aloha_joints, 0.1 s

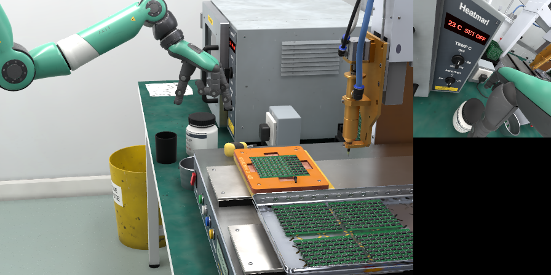R joints -14 14 99 -23 -83 38, 687 79 150, 2 1 -100, 89 -47 2, 82, tips 21 -12 152, 22 127 154, 8 54 93. Camera 446 -1619 702, 14 92 -36, 99 -14 0
[-0.236, 0.251, 1.727, -0.407, -1.449, 0.666, 0.69, 0.021, -0.012, 0.152, 0.022, 0.127, 0.154, 0.008, 0.054, 0.093]

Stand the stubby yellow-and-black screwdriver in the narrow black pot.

[-0.183, 0.181, 1.837, -0.366, -1.365, 0.704, 0.54, 0.021, 0.001, 0.153, 0.022, 0.113, 0.154, 0.008, 0.054, 0.093]
